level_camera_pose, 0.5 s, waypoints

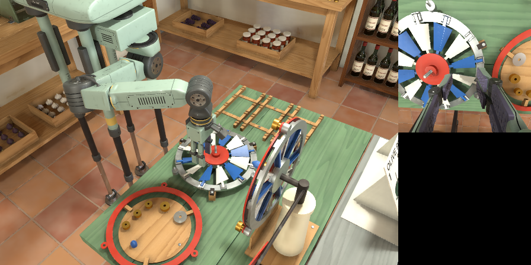R -23 771 706, 0 100 0, -55 0 -84, 44. Base. Camera 907, -3 69 72, 100 5 0
R494693427500600500445500416044 B500500500

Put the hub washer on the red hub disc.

R478703397500600500491500400052
